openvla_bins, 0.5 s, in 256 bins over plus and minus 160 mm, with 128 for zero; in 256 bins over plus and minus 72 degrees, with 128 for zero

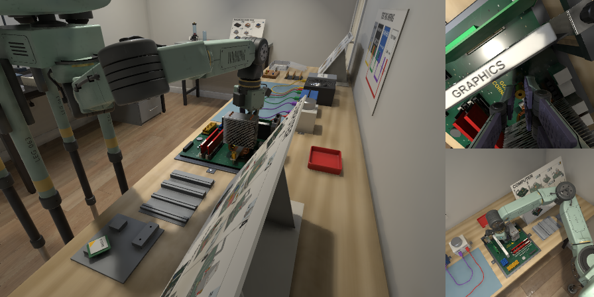R 73 -47 771, -3 88 47, 58 40 -71, 12. Base. Camera 410, 1 -86 -51

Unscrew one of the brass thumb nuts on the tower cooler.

128 128 128 130 41 82 16 128 128 128
